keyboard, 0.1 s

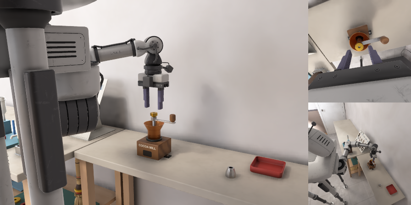R -5 227 991, 0 100 0, 82 0 -57, 50. Base. Camera 425, 0 21 98, 100 1 0

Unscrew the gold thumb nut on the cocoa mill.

> d1 f6 w1 e5
